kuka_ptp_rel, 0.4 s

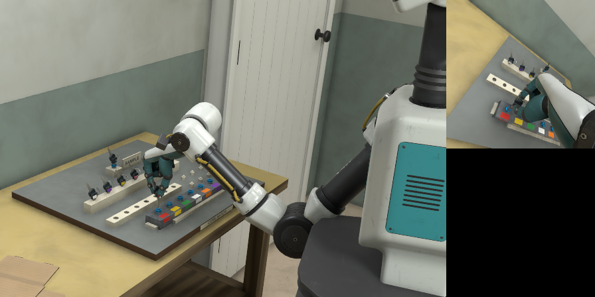R joints 29 -4 101 -17 -93 16, 547 -250 108, -1 0 -100, 93 -38 -1, 0, tips 15 36 124, 17 56 126, 7 45 63, -10 43 56, -22 42 51. Torso joints 342. Base. Camera 79 1024 773, 23 -90 -38, -96 -28 9

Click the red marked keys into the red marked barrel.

PTP_REL {A1 -0.47, A2 0.09, A3 -0.40, A4 0.11, A5 0.85, A6 0.24}
